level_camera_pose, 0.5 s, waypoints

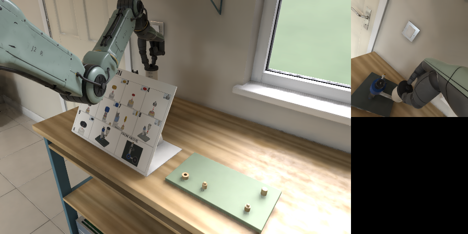R -97 317 1033, 3 100 6, 48 -7 87, 17, tips 20 30 148, 21 80 150, 8 53 85, -13 49 77. Camera 565, 1 49 87, 100 -2 0
R476579508503600506548493587017t500500500i500500500m500500500r500500500

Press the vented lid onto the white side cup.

R476577508502600506548493587014t500502501i500499500m500500504r500499502
